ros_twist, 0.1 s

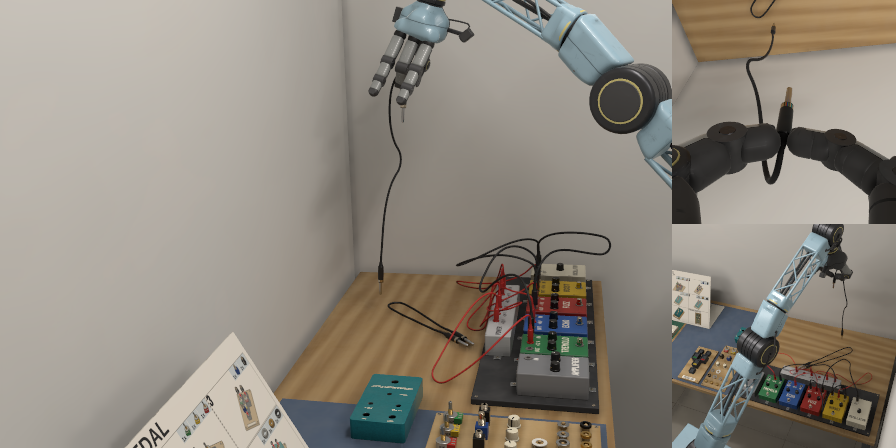R 844 -166 509, 30 4 -95, -2 100 4, 4, tips 0 -15 159, 30 107 171, 0 13 161, -30 103 173. Base. Camera 241 1500 722, 41 -87 -27, -91 -41 -5

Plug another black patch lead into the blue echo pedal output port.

twist: {linear: {x: 0.000, y: 0.000, z: 0.000}, angular: {x: 0.00, y: 0.00, z: 0.00}}
gripper: {position: 0.000}
thumb: {thumb_x: 0.000, thumb_y: 0.000, thumb_z: 0.000}
index: {index_x: 0.000, index_y: 0.000, index_z: 0.000}
middle: {middle_x: 0.000, middle_y: 0.000, middle_z: 0.000}
ring: {ring_x: 0.000, ring_y: 0.000, ring_z: 0.000}
cmd_vel: {linear: {x: 0.000, y: 0.000}, angular: {z: 0.00}}
